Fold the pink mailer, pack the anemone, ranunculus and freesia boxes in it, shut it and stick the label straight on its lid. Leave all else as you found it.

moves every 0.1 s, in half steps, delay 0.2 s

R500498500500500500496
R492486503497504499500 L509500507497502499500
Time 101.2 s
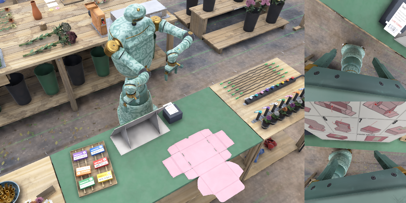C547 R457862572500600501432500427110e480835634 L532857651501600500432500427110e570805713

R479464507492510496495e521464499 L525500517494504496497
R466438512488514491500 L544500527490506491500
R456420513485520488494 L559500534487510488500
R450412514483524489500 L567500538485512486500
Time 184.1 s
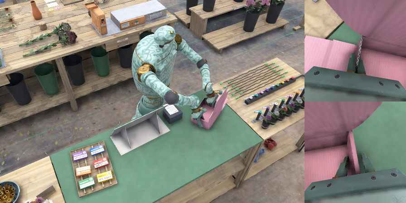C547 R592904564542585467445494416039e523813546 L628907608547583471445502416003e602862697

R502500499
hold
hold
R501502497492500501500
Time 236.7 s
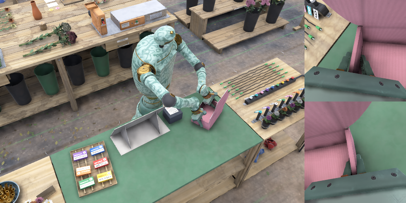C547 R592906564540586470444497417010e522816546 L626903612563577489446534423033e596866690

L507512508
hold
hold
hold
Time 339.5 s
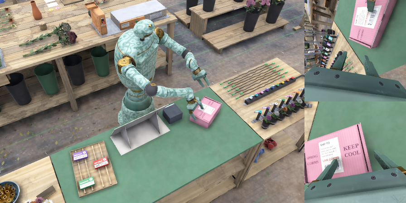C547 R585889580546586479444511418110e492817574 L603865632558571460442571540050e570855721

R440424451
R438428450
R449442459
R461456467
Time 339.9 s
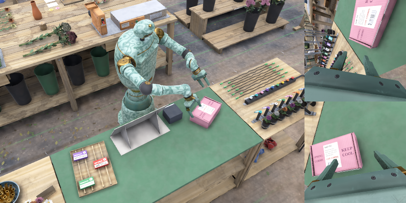C547 R575873572547586479444510418110e479807566 L603865632558571460442571540050e570855721

R479478482
R492492494
hold
hold
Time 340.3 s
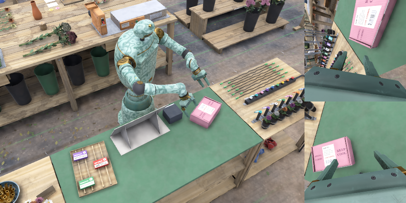C547 R568866566546586479444510418110e473805564 L603865632558571460442571540050e570855721

hold
hold
L498498501
hold
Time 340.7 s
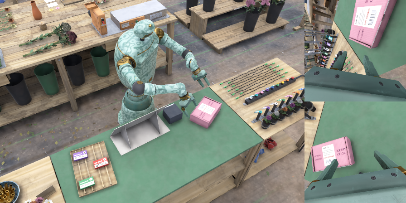C547 R568866566546586479444510418110e473804564 L603865632558571460442571540050e570855721

hold
hold
hold
hold
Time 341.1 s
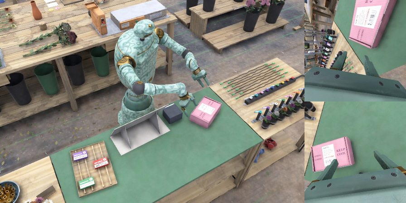C547 R568866566546586479444510418110e473804564 L603865632558571460442571540050e570855721

done
